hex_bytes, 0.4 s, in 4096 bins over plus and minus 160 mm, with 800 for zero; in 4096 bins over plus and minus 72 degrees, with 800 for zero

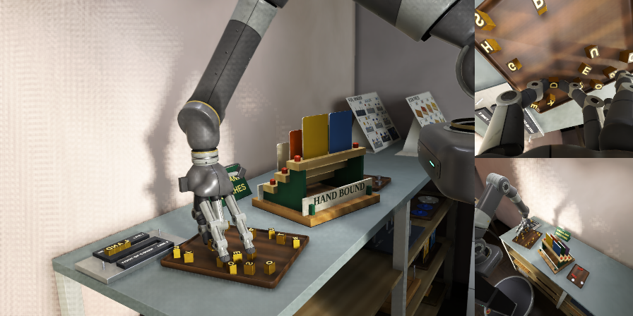R -77 367 859, 2 100 -3, 52 -4 -86, 14, tips 0 -20 176, 30 115 165, 0 17 178, -30 115 165. Base. Camera 1297, -1 21 98, 100 5 0

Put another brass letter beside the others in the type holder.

73974266F7EA7EA9FAFF980080080080078884C80080080080078684F800800800
